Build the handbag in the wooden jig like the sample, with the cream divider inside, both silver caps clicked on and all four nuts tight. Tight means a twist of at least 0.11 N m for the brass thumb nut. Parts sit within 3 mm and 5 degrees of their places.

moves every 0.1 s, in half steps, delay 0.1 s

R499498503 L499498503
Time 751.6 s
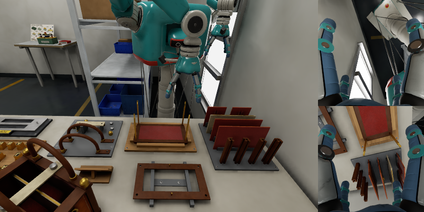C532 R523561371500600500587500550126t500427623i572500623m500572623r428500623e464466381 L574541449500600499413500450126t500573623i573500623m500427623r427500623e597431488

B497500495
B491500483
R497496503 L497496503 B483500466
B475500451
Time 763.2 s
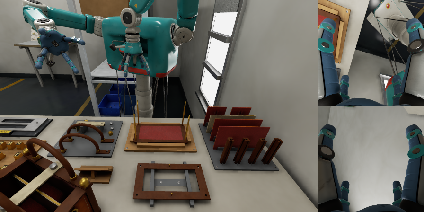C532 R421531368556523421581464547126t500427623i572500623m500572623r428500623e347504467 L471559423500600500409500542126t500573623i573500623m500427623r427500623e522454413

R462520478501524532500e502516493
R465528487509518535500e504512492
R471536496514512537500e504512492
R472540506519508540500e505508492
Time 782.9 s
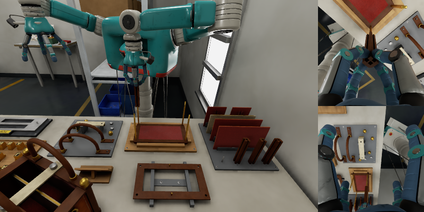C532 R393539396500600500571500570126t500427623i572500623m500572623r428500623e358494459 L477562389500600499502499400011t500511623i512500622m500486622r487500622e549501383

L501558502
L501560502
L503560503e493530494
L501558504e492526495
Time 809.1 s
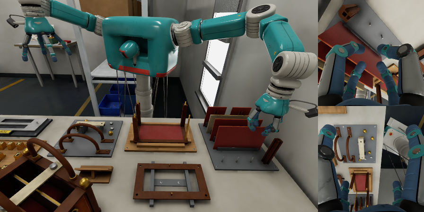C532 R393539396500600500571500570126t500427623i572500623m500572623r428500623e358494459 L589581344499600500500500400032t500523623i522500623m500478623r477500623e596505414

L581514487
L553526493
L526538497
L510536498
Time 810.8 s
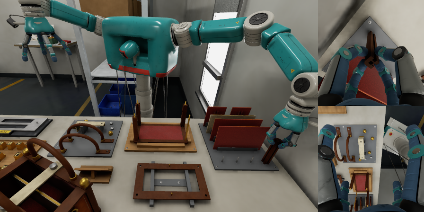C532 R393539396500600500571500570126t500427623i572500623m500572623r428500623e358495459 L604593341499600499500499400018t500517623i515500623m500485623r484500623e593511408

Lt500497500i499500500m500501500r501500500
Lt500494497i490500495m500510495r509500495
Lt500488492i481500488m500519488r518500489
Lt500484489i475500483m500525483r524500484
L501496502t500485490
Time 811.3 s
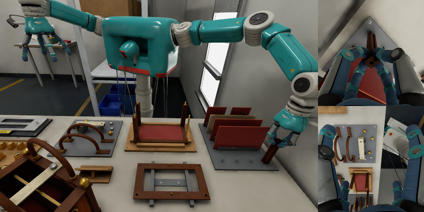C532 R393539396500600500571500570126t500427623i572500623m500572623r428500623e358495459 L604593341499600499500499400013t500513623i513500623m500487623r487500623e593511408

L501484502t500486491r522500486
L499470503500502500500t500486492i477500485r521500487
L493452503500504500500
L482438504500510500500
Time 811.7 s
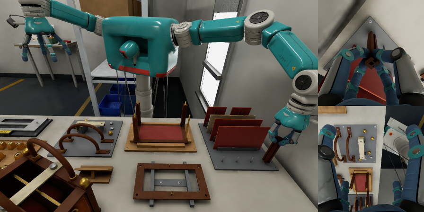C532 R393539396500600500571500570126t500427623i572500623m500572623r428500623e358495459 L604590342500600499499499400011t500513622i512500623m500488623r487500622e594510409

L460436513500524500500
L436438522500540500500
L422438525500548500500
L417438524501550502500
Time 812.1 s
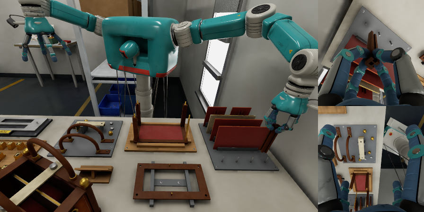C532 R393539396500600500571500570126t500427623i572500623m500572623r428500623e358495459 L595577344500600499481499402011t500513622i512500623m500488623r487500622e597504415

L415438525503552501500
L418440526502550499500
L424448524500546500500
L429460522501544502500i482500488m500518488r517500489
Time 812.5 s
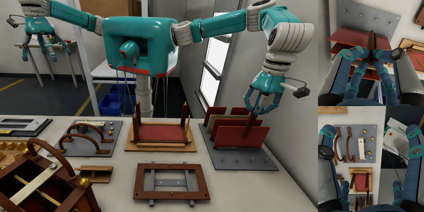C532 R393539396500600500571500570126t500427623i572500623m500572623r428500623e358495459 L577564350500600500445500416002t500509620i507500620m500493620r492500620e598500419

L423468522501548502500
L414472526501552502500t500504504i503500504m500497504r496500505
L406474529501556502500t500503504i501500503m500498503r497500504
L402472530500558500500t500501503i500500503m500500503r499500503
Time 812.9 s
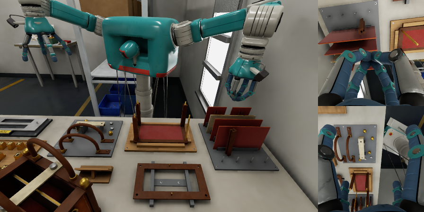C532 R393539396500600500571500570126t500427623i572500623m500572623r428500623e358495459 L559556355500600500419500442001t500508620i506500620m500493620r493500620e597499418

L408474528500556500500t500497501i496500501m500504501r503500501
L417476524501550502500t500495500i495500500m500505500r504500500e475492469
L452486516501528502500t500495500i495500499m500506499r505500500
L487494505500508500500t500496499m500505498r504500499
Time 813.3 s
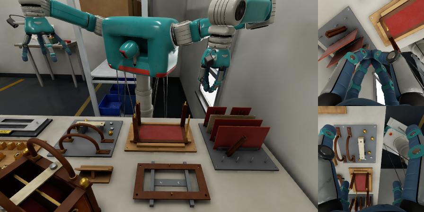C532 R393538396500600500571500570126t500427623i572500623m500572623r428500623e358494459 L539551361500600500402500481003t500509624i508500625m500492625r492500624e592498411

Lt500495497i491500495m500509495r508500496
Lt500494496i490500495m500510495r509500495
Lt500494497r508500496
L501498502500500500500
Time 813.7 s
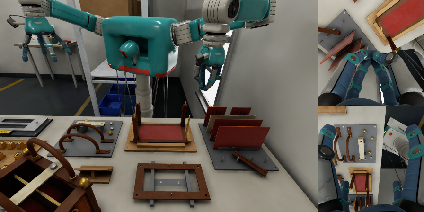C532 R393539396500600500571500570126t500427623i572500623m500572623r428500623e358494459 L537551361500600500401500484001t500507624i507500624m500493624r493500624e591498410

L501498502
hold
L503500501500498500500t500496497i492500496m500507496r506500496
L509506496500492500500t500505499i502500498m500497498r497500498
